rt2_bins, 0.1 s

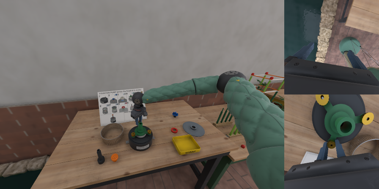R 728 -119 117, 0 0 -100, -55 84 0, 25. L 387 578 342, 0 0 -100, 0 -100 0, 110. Base. Camera 150 -16 642, 88 -19 -44, -21 -98 0

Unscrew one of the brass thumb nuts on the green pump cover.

0 128 128 128 128 128 129 254 128 128 128 128 128 128 0 128 128 128
